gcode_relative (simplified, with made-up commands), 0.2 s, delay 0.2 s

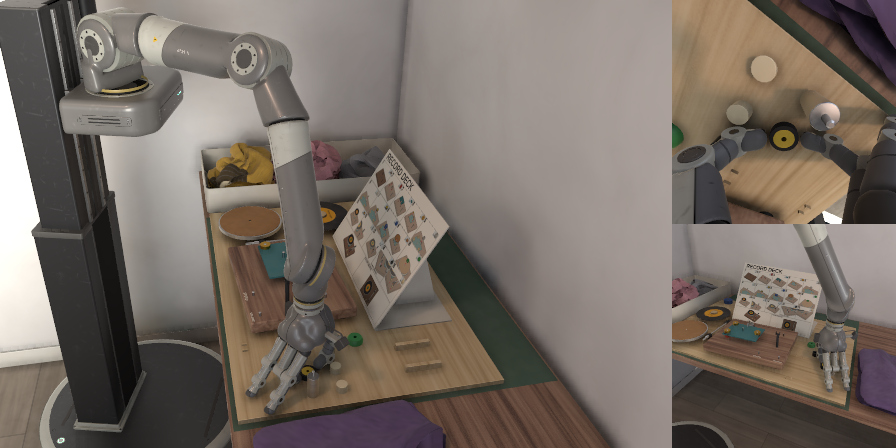R 524 -382 16, 0 0 -100, -67 -74 0, 40, tips 0 -33 158, 30 125 157, 0 31 160, -30 123 159. Base. Camera 602 -1379 959, -3 87 -50, 100 5 3

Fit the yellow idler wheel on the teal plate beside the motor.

G91 G1 X0.0 Y0.0 Z0.0 A0.0 B0.0 C0.0 S28.1
M100 (middle) 0.0 -1.9 -0.5
